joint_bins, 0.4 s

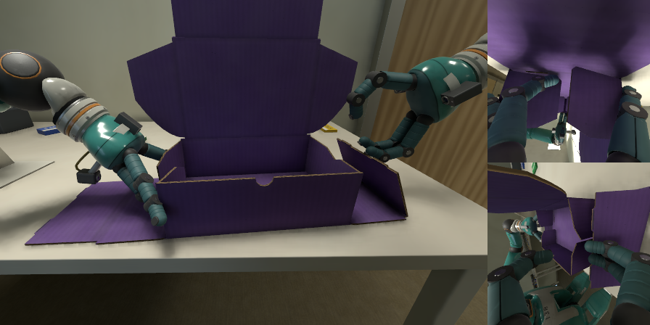R joints 58 73 -36 96 -52 61 -75, 504 -176 109, 3 84 -55, 7 -55 -83, 46, tips 0 -30 129, 12 29 131, -12 36 134. L joints 57 61 -41 104 -81 56 44, 481 100 24, 5 -73 -68, 99 10 -4, 126, tips 0 88 139, 12 -23 144, -12 -108 124. Torso joints 413. Base. Head 0 24. Camera 191 0 197, 91 0 -41, 0 -100 0

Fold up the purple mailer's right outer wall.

125 117 127 130 128 119 127 88 128 128 128 128 128 128 128 124 126 128 128 128 128 128 128 128 246 128 128 128 128 128 128 128 128 128 128 128 128 128 128 128
